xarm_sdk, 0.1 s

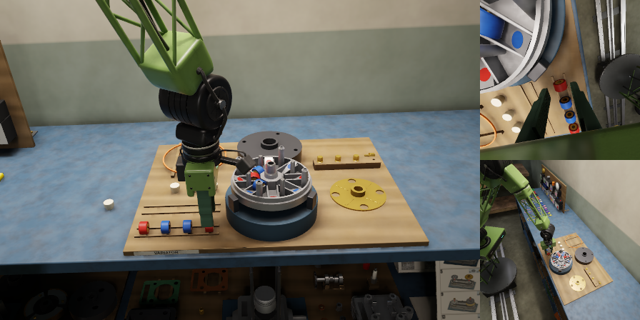R 698 -42 44, 0 0 -100, -85 -52 0, 37. Base. Camera 218 -441 538, 71 48 -51, 54 -84 -4
arm.set_servo_cartesian([698.1, -42.0, 44.1, 179.9, -0.2, -58.7])
arm.set_gripper_position(299)
base.move(0.0, 0.0, 0.0)

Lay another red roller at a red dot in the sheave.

arm.set_servo_cartesian([696.8, -42.5, 28.1, 179.9, -0.2, -58.7])
